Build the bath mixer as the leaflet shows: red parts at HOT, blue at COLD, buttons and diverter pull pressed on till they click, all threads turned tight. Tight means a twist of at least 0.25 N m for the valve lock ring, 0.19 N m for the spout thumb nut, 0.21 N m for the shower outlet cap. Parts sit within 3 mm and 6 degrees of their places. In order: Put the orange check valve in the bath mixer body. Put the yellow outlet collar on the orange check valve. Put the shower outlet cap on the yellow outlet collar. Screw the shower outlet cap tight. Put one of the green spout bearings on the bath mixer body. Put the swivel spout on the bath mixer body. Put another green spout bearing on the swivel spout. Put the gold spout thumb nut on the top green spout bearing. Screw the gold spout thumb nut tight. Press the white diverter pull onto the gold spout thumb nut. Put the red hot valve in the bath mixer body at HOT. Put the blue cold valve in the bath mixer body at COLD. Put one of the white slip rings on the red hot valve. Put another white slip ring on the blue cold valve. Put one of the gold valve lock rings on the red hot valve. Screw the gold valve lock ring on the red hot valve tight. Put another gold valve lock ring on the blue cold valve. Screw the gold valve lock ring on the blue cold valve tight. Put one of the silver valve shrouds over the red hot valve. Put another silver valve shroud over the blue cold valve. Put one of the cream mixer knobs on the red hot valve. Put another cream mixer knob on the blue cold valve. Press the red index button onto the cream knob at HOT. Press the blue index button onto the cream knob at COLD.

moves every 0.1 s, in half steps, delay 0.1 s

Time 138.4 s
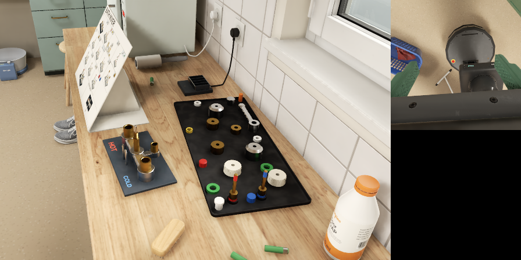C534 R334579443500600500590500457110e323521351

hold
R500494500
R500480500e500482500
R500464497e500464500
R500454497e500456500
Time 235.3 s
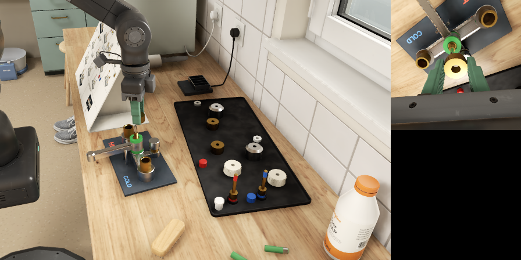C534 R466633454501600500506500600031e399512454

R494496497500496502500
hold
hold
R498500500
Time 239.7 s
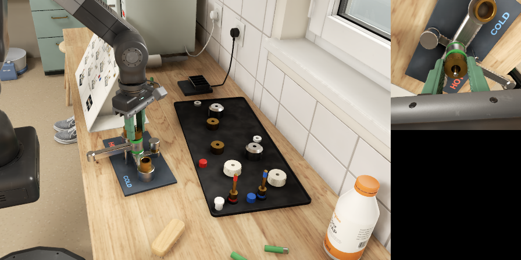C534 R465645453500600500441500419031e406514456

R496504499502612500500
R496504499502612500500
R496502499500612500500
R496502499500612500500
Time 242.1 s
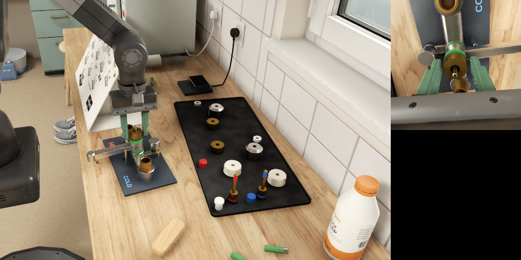C534 R465645453500600500411500454041e407515456

R498500500500396502500
R498500500500396502500
R500498500500396500500
R500498500500396500500
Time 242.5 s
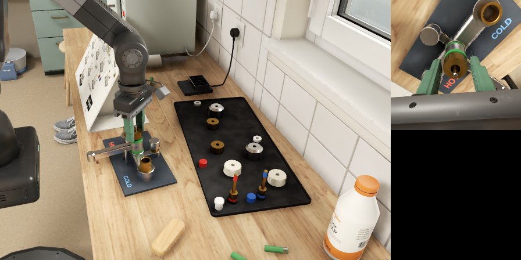C534 R465646453499600500470500405041e407515456

R498498500500396500500
R498500500500396500500
R498500500500396500500
R498500500500396500500
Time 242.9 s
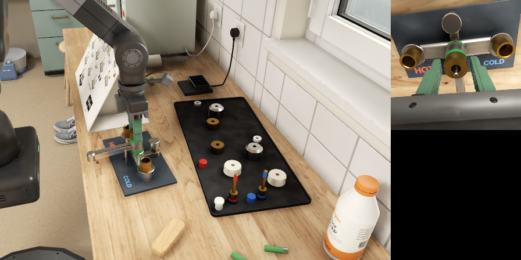C534 R465646453500600500546500411041e407515456

R498498500500396500500
R498498500500396500500
R500500500500396500500
R500500500500402500500
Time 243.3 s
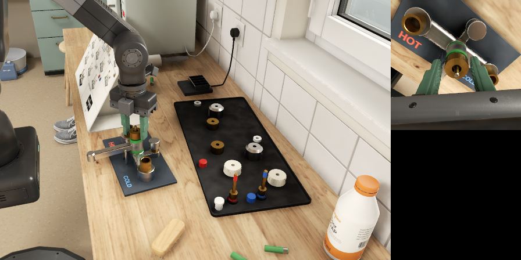C534 R465645453500600500595500470041e407515456

R498498500500438500500
R498498500
hold
R498500500500500500460
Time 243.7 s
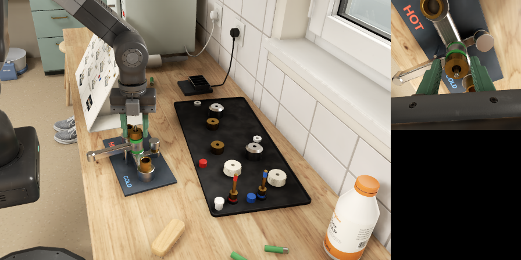C534 R465646453500600500600500507041e407515456

hold
hold
hold
hold
hold
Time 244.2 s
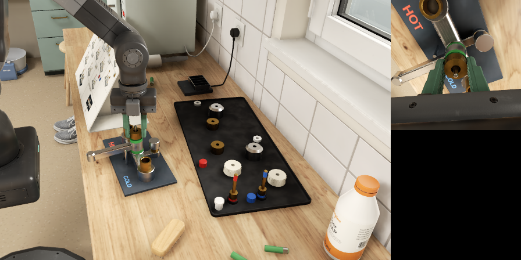C534 R465646453500600500600500507030e407515456

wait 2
R496500499500544500500
R496500499500588500500
R496498499500604500500
R496498499500606500500
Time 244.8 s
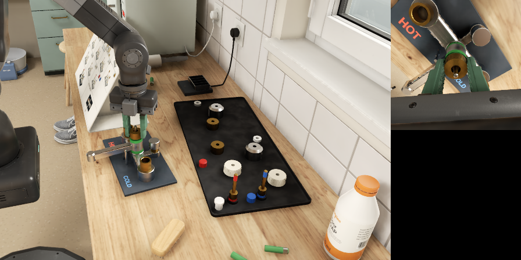C534 R465646453500600500597500476030e407515456

R496498499500606500500
R496498499500604500500
R498498500500604500500
R498498500500606500500
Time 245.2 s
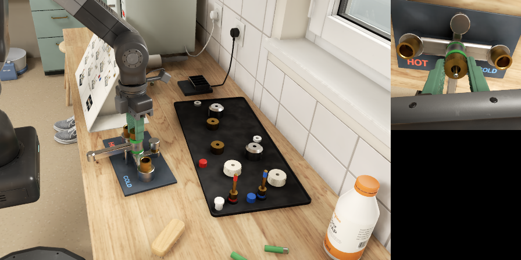C534 R465646453500600500551500414030e407515456

R498498500500606500500
R498498500500604500500
R498498500500604500500
R496498499500604500500
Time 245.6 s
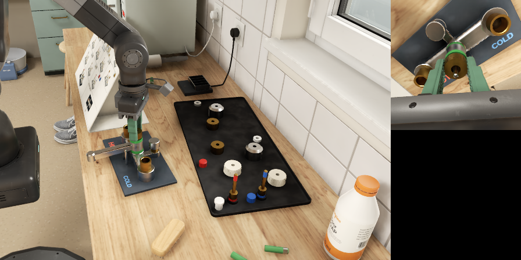C534 R465646453500600500465500406030e407515456

R496498499500604500500
R496498499500604500500
R496498499500604500500
R496498499500604500500
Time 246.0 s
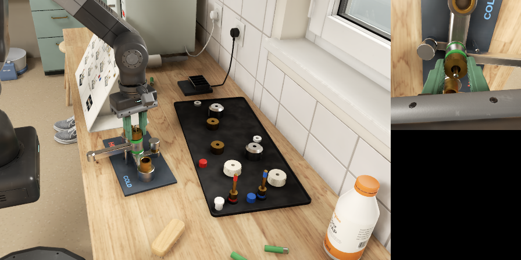C534 R465646453500600500414500450030e407515456

R496498499500604500500
R496498499500604500500
R496498499500606500500
R496498499500606500500
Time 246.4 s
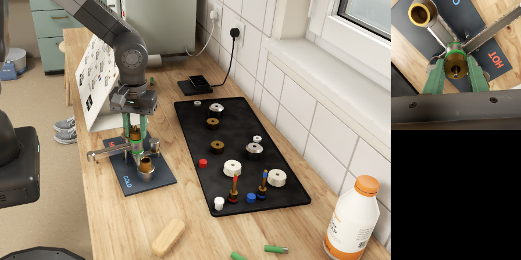C534 R465646453500600500403500525030e407515456

R496496499500604500500
R496496499500596500510
R496496499500560500500
R496496499500522500500
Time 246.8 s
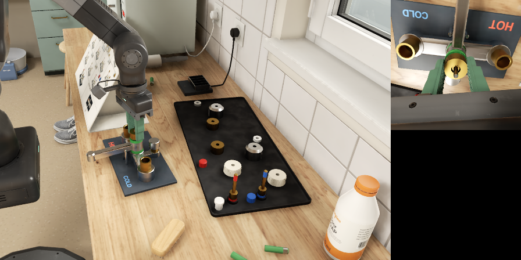C534 R465646453501600500453500588030e407515456

hold
hold
hold
R498500500500492500500
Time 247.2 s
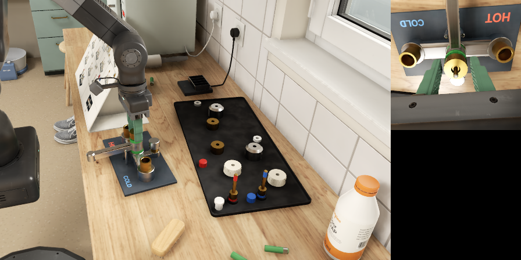C534 R465645453500600500457500590040e407514456

R498500500500456500500
R498500500500418500500
R500500500500400500500
R500500500500396500500
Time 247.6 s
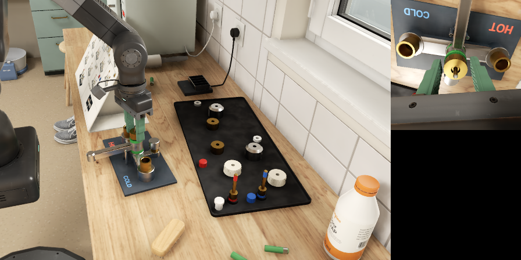C534 R465646453500600500431500572040e407514456

R498498500500394500500
R498498500500396500500
R498498500500396500500
R498500500500396500500
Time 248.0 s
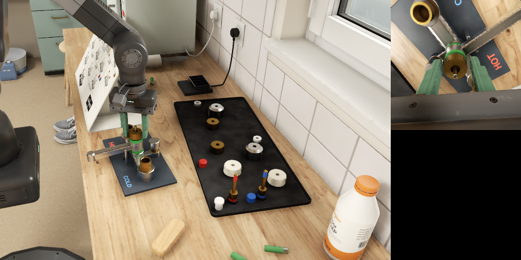C534 R465645453500600500400500502040e407515456

R498500500500396500500
R498500500500396500500
R498498500500396500500
R498498500500396500500
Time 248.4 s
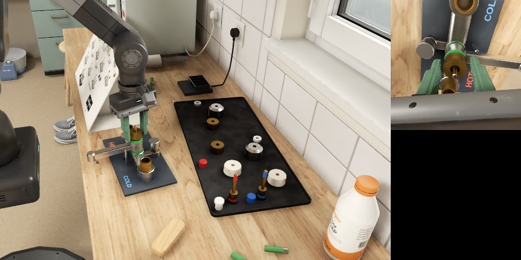C534 R465646453500600500436500424040e407515456

R498498500500396500500
R500500500500396500500
R500500500500396500500
R498498502500396500500
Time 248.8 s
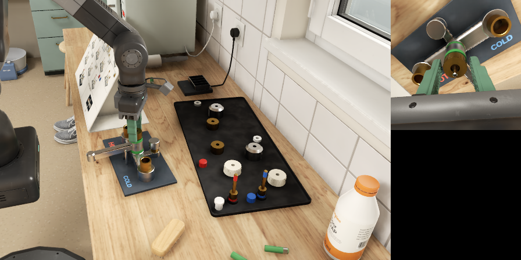C534 R465646453500600500499500400040e407515456

R498498502500396500500
R498500500500396500500
R498500500500396500500
R498498500500396498500
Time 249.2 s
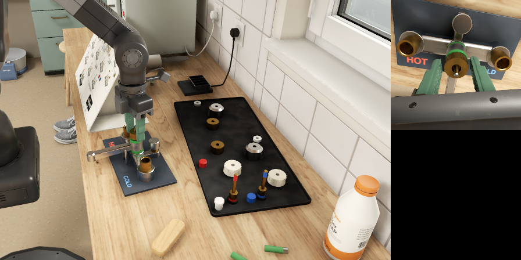C534 R465646453499600500570500428040e407515456

R498498500500396498500
R498500500500402500500
R498500500500438500500
hold
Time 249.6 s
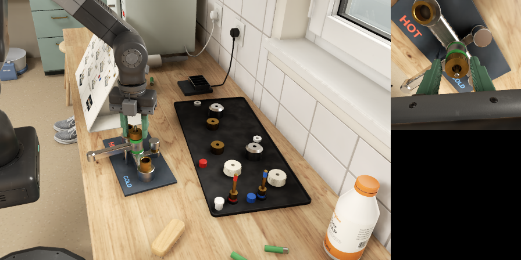C534 R465646453500600500600500497040e407515456

hold
R498498500500500500460
hold
hold
R500500500
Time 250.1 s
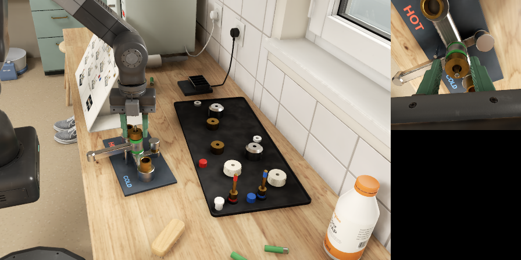C534 R465645453500600500600500507040e407515456

R496500499
hold
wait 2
R496500499500544500500
R496500499500588500500
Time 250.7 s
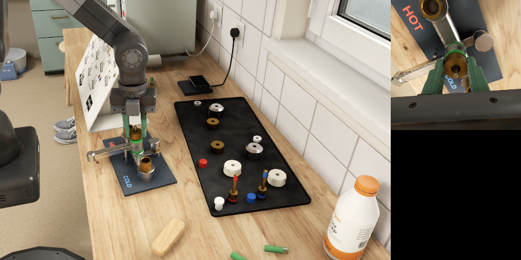C534 R465645453500600500600500507031e407515456

R496500499500604500500
R496500499500604500500
R496500499500606502500
R496500499500606502500
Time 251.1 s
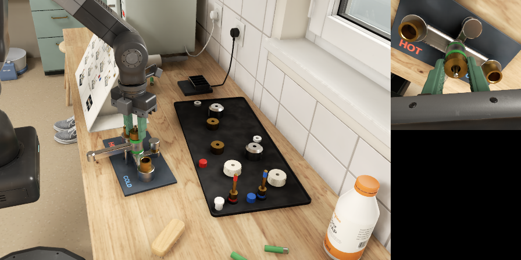C534 R465645453500600500580500440031e407515456

R496500499500606500500
R496500499500604500500
R496500499500604500500
R496500499500606500500
